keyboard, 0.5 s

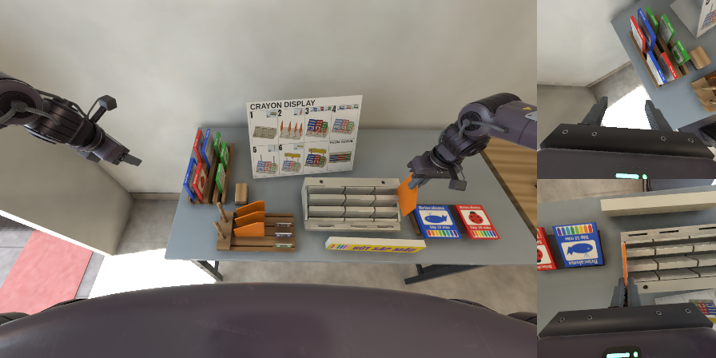R 454 586 352, 0 100 1, -100 0 1, 3. L -397 477 386, -1 93 38, 82 22 -53, 66. Base. Head 0 57. Camera 768, 0 84 54, 100 0 0

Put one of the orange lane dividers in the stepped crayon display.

R> d1 f48 w1 x3
